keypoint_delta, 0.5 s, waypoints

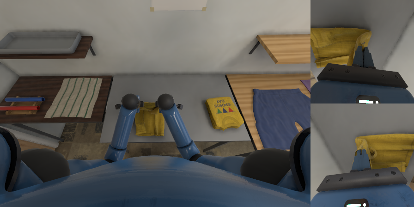R 47 672 370, 0 91 41, 0 41 -91, 2. L -113 672 370, 0 91 41, 0 -41 91, 7. Base. Head 0 60. Camera 821, 0 87 50, 100 0 0

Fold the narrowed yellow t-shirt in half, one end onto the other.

R500499499500502495500499504 L500499499499499503499503495 B499500500
